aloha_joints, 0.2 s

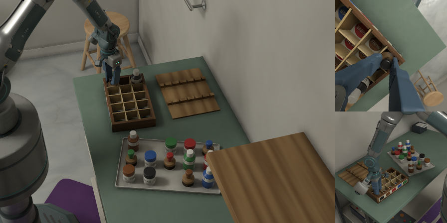R joints -14 47 106 1 27 5, 548 127 66, -1 1 -100, -14 99 1, 24. Torso joints 277. Base. Camera -156 -1238 1432, 42 56 -72, 82 -57 4
[-0.238, 0.820, 1.845, 0.015, 0.478, 0.081, 0.26, 0.277, 0.000, 0.000, 0.000]

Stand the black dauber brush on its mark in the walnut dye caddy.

[-0.237, 0.821, 1.844, 0.014, 0.479, 0.082, 0.38, 0.277, 0.000, 0.000, 0.000]
